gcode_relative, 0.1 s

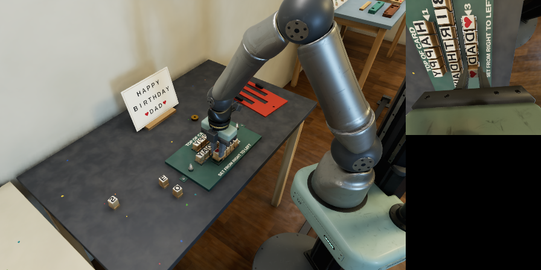R 291 -288 50, 0 0 -100, -50 87 0, 21. Base. Camera 594 367 786, -26 -69 -68, -93 36 0

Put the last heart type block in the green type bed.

G91 G1 X-0.3 Y-0.1 Z-4.6 A0.0 B0.0 C0.0 S0.0
